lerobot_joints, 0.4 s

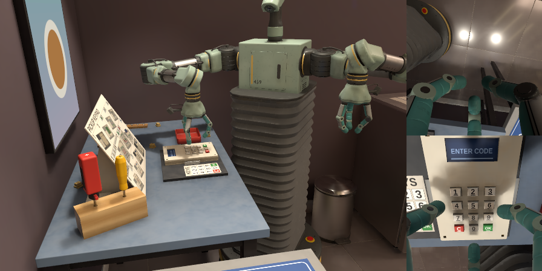R joints 84 43 -85 120 -131 115 30, 419 -182 954, -2 -1 -100, -99 -15 2, 74, tips 0 -52 147, 37 21 145, -35 20 143. L joints 82 78 -63 127 -129 133 81, 342 384 1048, 0 0 -100, 17 99 0, 25, tips 0 20 147, 18 -10 147, -18 -10 147. Torso joints 384. Base. Camera 1516 522 1446, -80 -48 -35, -51 86 -4
{"right_j1.pos": 83.5, "right_j2.pos": 42.9, "right_j3.pos": -84.7, "right_j4.pos": 120.1, "right_j5.pos": -131.3, "right_j6.pos": 115.1, "right_j7.pos": 30.0, "right_grip.pos": 52, "right_thumb_x.pos": 0.0, "right_thumb_y.pos": -52.0, "right_thumb_z.pos": 146.5, "right_index_x.pos": 36.6, "right_index_y.pos": 21.4, "right_index_z.pos": 144.5, "right_middle_x.pos": -35.0, "right_middle_y.pos": 19.9, "right_middle_z.pos": 142.6, "left_j1.pos": 81.6, "left_j2.pos": 77.9, "left_j3.pos": -63.5, "left_j4.pos": 126.9, "left_j5.pos": -129.4, "left_j6.pos": 133.4, "left_j7.pos": 80.9, "left_grip.pos": 18, "left_thumb_x.pos": 0.0, "left_thumb_y.pos": 20.4, "left_thumb_z.pos": 147.0, "left_index_x.pos": 18.1, "left_index_y.pos": -10.4, "left_index_z.pos": 146.7, "left_middle_x.pos": -17.8, "left_middle_y.pos": -9.9, "left_middle_z.pos": 146.7, "t1.pos": 384.1, "forward.pos": 0.0, "left.pos": 0.0, "turn_left.pos": 0.0}

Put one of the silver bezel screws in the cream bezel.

{"right_j1.pos": 83.5, "right_j2.pos": 42.8, "right_j3.pos": -84.8, "right_j4.pos": 119.7, "right_j5.pos": -131.3, "right_j6.pos": 115.0, "right_j7.pos": 29.7, "right_grip.pos": 28, "right_thumb_x.pos": 0.0, "right_thumb_y.pos": -34.7, "right_thumb_z.pos": 135.9, "right_index_x.pos": 20.0, "right_index_y.pos": 11.5, "right_index_z.pos": 132.6, "right_middle_x.pos": -19.0, "right_middle_y.pos": 11.2, "right_middle_z.pos": 132.6, "left_j1.pos": 81.6, "left_j2.pos": 77.7, "left_j3.pos": -63.6, "left_j4.pos": 126.6, "left_j5.pos": -129.6, "left_j6.pos": 133.4, "left_j7.pos": 80.7, "left_grip.pos": 18, "left_thumb_x.pos": 0.0, "left_thumb_y.pos": 20.5, "left_thumb_z.pos": 147.0, "left_index_x.pos": 18.0, "left_index_y.pos": -10.4, "left_index_z.pos": 146.8, "left_middle_x.pos": -17.1, "left_middle_y.pos": -9.7, "left_middle_z.pos": 146.9, "t1.pos": 384.1, "forward.pos": 4.0, "left.pos": 3.0, "turn_left.pos": -2.7}
